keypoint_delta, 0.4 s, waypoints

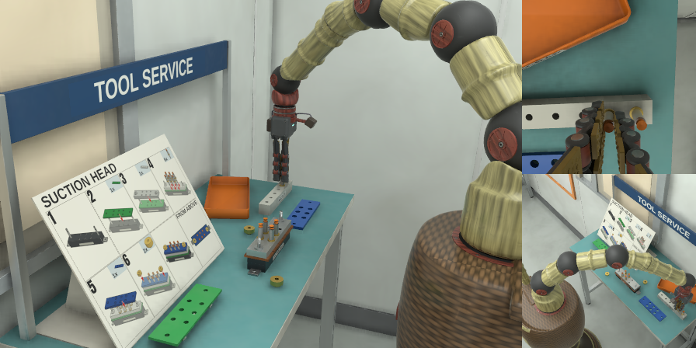R 75 540 1511, 0 100 -1, 34 1 94, 10. Base. Camera 605, 1 34 94, 100 -3 0

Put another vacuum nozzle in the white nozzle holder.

R500499500496500489504500510 B500500500
